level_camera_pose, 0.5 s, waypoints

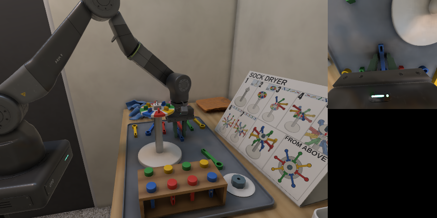R 54 377 668, 1 100 0, -98 1 -21, 25. Base. Camera 396, -1 36 93, 100 4 0
R513594417501600500402501479025 B500500500

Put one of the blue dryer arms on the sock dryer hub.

R513594417501600500402501479000
